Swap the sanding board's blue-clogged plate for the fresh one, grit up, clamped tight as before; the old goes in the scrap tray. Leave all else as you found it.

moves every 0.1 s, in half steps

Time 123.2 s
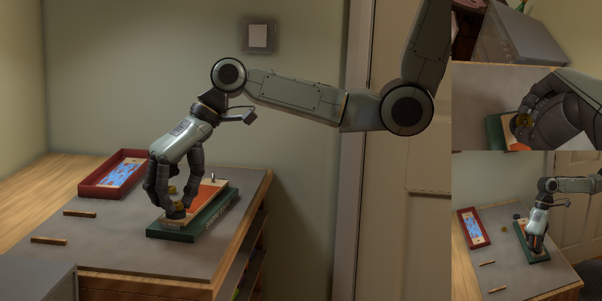C516 R479624586500600500410500456018t520539647i531576649m507576649r487550568e589577593

R498498501500558500500t502531487i497484494m500485494r500501499
R498498501501556502500m499485494
R498498501501542502500t502530488i497485495m499486494
Rt502529488
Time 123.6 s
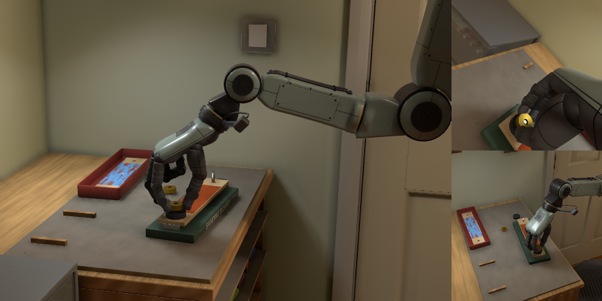C516 R479624585500600500400500494018t520539648i531576649m507577649r487551567e595578590

R497498502502504499500t502529489
R498498504
R498498504500500500500
R499498503500514500500t502528489i498486495
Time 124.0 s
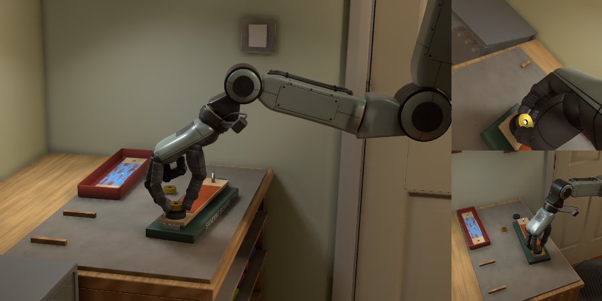C516 R479624585500600500400500496019t519539648i531576649m507576649r487551567e595578590

R499498503500538500500m500487495
R499498503500554500500
R499498503502560499500t503529488m500486494
R498498504502560499500
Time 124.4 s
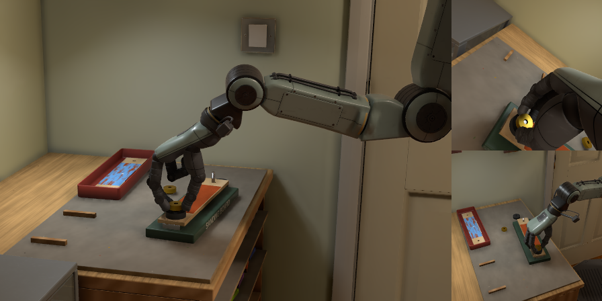C516 R479624585500600500405500531018t518539648i531575649m508577649r487551567e595578588

R498498504501562497500
R501498504501566497500
R501498504502564499500
R501498504502542499500
